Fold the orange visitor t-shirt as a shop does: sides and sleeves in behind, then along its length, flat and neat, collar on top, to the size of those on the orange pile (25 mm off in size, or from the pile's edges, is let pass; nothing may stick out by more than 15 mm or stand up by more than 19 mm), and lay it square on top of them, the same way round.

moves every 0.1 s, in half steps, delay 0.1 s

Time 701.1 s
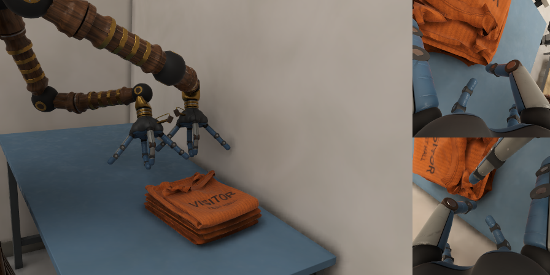C517 R496636637511588454479547586035t500472679i644500659m500527679r354500657e472544570 L457637603521581445529441425036t500528678i646500658m500472679r357500661e340596657

Rt500502500m500499500
R499492497504500501500t500506500m500495500 L486496492504504501500
R501482496506498502500 L467492485505510504500
R505478491507498503500t500506500m500495500 L458490480507512505500e498496510
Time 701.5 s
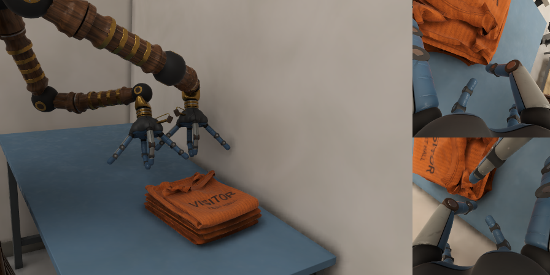C517 R496635637511589455479546586032t500475679i646500657m500526679r354500657e472544569 L455637602520581445528442424036t500528678i646500658m500472679r357500661e340596657

R508478490508498501500t500506500m500495500 L457490479507512505500e501494513
R509482488508498501500t500506500m500495500 L462490481506512507500
R509484488507496503500t500506500m500494500 L466490483508514507500
R510486485509496504500t500506500m500494500 L468492488508514507500
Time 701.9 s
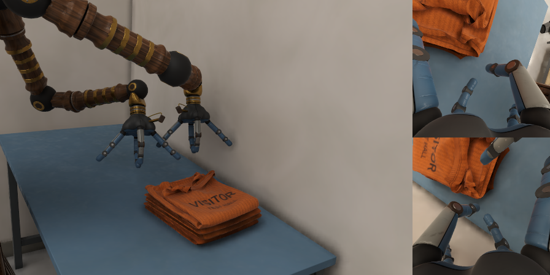C517 R498631636511591461477541588017t500483679i646500657m500520679r354500657e477543562 L447635598512584448523446419036t500528678i646500658m500472679r357500661e338596658

R511488483509496504500t500506500m500494500 L473492492508512507500
R513490477507496503500t500506499m500494499 L479492494509512505500
R514490473507496503500t500506499m500494499 L482492497507514505500
R518490468509494504500m500494500 L485492501506514507500
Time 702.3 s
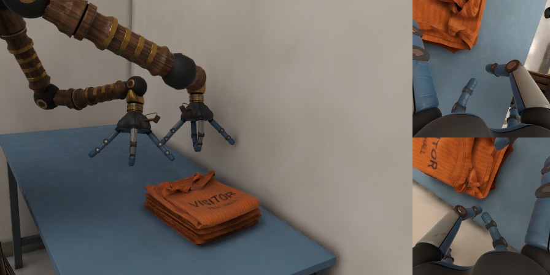C517 R501629632510594467473534590003t500490679i646500657m500513679r354500657e481543553 L441634596503588453517453414036t500528678i646500658m500472679r357500661e341594661

R522490465509494504500t500502500m500495500 L487494501508512507500
R524492460509494504500t500505498i499500501m500492496r501500501e517498449 L487494501511512506500
R523492457509494504500i493500506r507500506 L489492502511512506500
R523492455507492503500t500504498m500495497 L490492503509512505500
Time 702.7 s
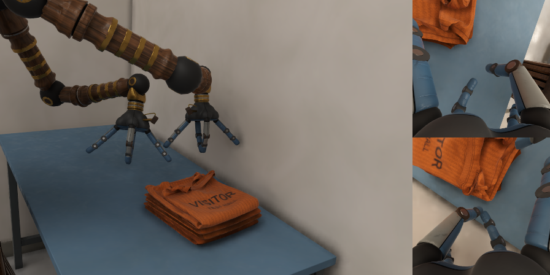C517 R506627625509596474468527591000t500493679i646500658m500509680r354500657e485544540 L437632597495591458510459409036t500528678i646500658m500472679r357500661e347591665

R524494454507492503500t500504498i493500506m500494497r506500505 L490494503509512505500
R525494456509492504500i495500504r505500504 L491496501509510505500e535476522
R525496456507492505500r505500503 L494496500509508504500e537470527
R521498457507494505500t500503498i499500501m500495497r503500502 L497494501509508504500e540468524
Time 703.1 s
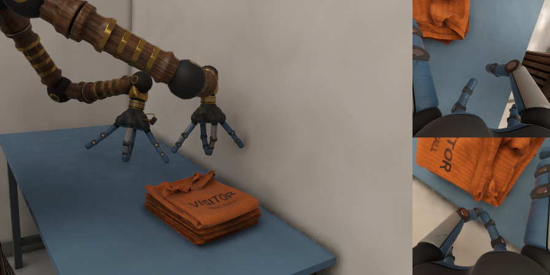C517 R512626615508598482462520590000t500494679i638500664m500509680r361500664e488545526 L436631598488593466504466406036t500528678i646500658m500472679r357500661e353587668

R519498456507494503500i499500500r503500502 L501494503509508505500e542468520
R517500451507492503500i500500499 L506496502507508505500e544466519
R516502446507492505500t500503498i500500499 L513496505507506505500e547462518
R512504440507492505500i497500502r502500501 L518496509509506505500e551456517
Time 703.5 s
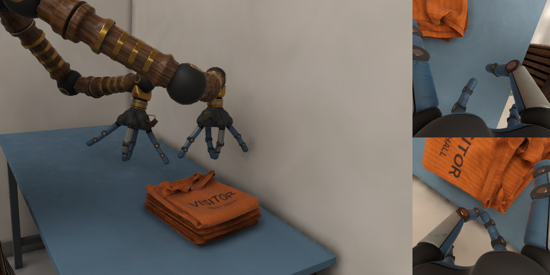C517 R517626605506599488456514589000t500493679i635500666m500509679r366500667e488545513 L436631598482595473499472404036t500528678i646500658m500472679r357500661e362580673

R511504438507490503500i496500503r502500501 L523496513509506505500e551458513
R509506437506490502500 L525496512507504503500e545468504
R505508436505492504500t500503498 L527496513507504503500
R503508437507492505500m500496497e486502441 L528496515507504505500
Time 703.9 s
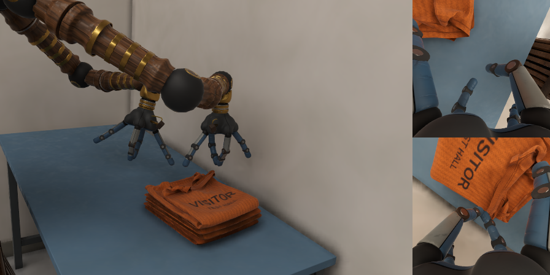C517 R520628592505600493449508586000t500493679i632500668m500509679r368500668e486547497 L442630601478595480496479402036t500528678i646500658m500472679r357500661e373571675

R504508439505492504500t500502498 L532496518507504503500
R503508441505492504500 L530498518507504503500
R501510447505492504500 L528498515507504503500
R501508453503494503500 L525498512507502503500
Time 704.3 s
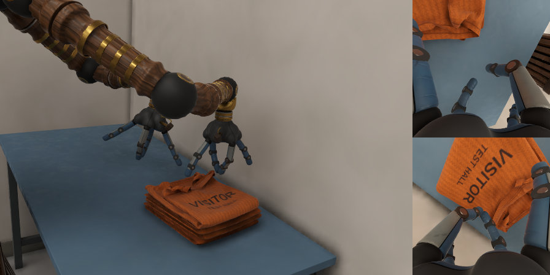C517 R521630578502600498443502582000t500493678i632500668m500509679r368500668e482548483 L449630605474595486493484402036t500528678i646500658m500472679r357500661e381566673

R500510460501494503500 L524498511506500502500
R498510465501496503500 L522498510506500502500
R499510470503496503500 L518498509506500500500
R501510470504496501500 L518500509506500500500
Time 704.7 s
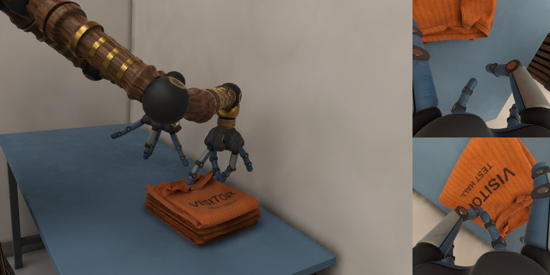C517 R522633569499600501440499580000t500493678i632500668m500509679r368500668e478549474 L455630607471595491493488401036t500528678i646500658m500472679r357500661e388562671

R500510472502496501500 L519500507507500503500e531478486
R498510471502496501500m500497498 L517500506507502503500e531478486
R497512473502496501500 L517500506506502502500e527482485
R498514476 L519502507504500501500
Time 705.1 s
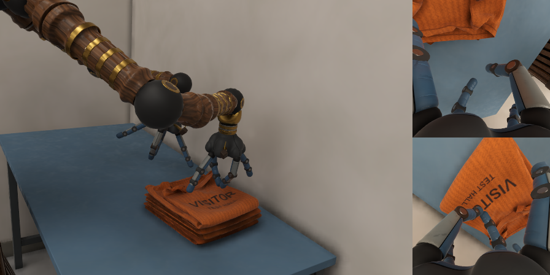C517 R522636562498600503437496578000t500493678i632500668m500509679r368500668e475550469 L459630609469595496492494401036t500528678i646500658m500472679r357500661e393558668

R497514480501498503500 L518502505504500500500
R496514481501498503500t500502499 L515504506506500500500
R496514483502498501500 L515504506506500502500
R494516487500498500500e497500497 L515504506504500501500
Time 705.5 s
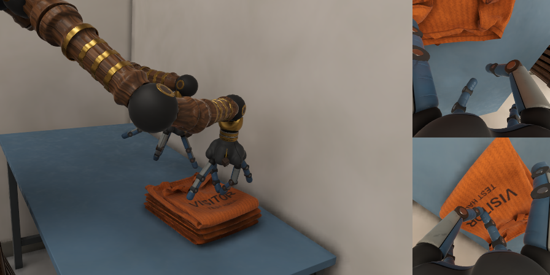C517 R522640557496600504435494576000t500493678i632500668m500509678r368500668e472552465 L464631611467594500492498400036t500528678i646500658m500472679r357500661e399555664

R493516489500498500500 L516502504504500500500
R496510494 L509502504504500500500
hold
hold
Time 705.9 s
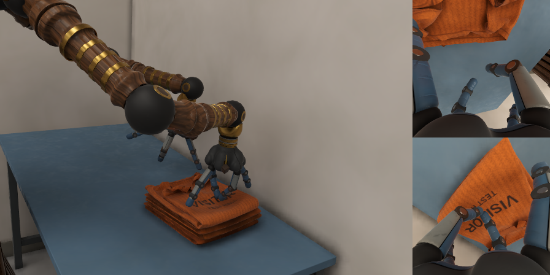C517 R522643555496600505435494575000t500493678i632500668m500509678r368500668e471552464 L468632611466594503492500400036t500528678i646500658m500472679r357500661e401554661

hold
hold
hold
R497498501 L497500503
